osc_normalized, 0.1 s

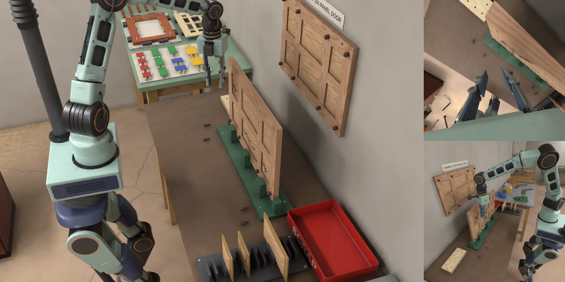R 480 256 1087, 1 0 -100, 83 -56 1, 38. Base. Camera 199 -1180 1953, 14 77 -62, 98 -21 -5

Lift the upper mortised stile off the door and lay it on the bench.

[0.029, -0.065, 0.086, -0.005, 0.004, 0.108, 0.45, 0.000, 0.000, 0.000]
